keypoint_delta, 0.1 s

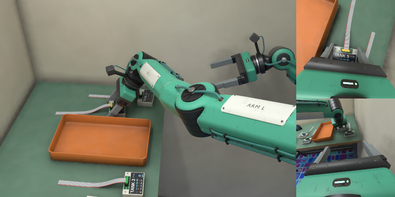R 231 650 927, -94 35 3, 4 2 100, 110. L -124 771 895, -57 82 -5, -8 1 100, 74. Camera 788, 0 63 78, 100 -1 0

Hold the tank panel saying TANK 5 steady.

R500500500 L500500500501501490499501510
